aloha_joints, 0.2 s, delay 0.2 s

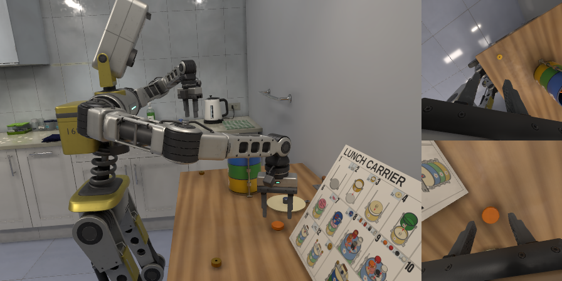R joints 80 37 -92 66 -94 80 -43, 549 -264 50, -1 0 -100, -96 29 1, 60. L joints 104 73 -76 128 110 -108 104, 310 280 279, 1 0 -100, 72 -69 0, 43. Torso joints 456. Base. Camera 330 -1062 481, 4 97 -24, 100 -6 -6
[1.816, 1.275, -1.331, 2.229, 1.923, -1.891, 1.822, 0.39, 1.388, 0.649, -1.599, 1.158, -1.648, 1.395, -0.758, 0.55, 0.456, 0.000, 0.000, 0.000]

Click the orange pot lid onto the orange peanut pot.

[1.816, 1.274, -1.331, 2.228, 1.923, -1.891, 1.822, 0.39, 1.369, 0.642, -1.602, 1.138, -1.656, 1.372, -0.770, 0.55, 0.456, 0.000, 0.000, 0.000]
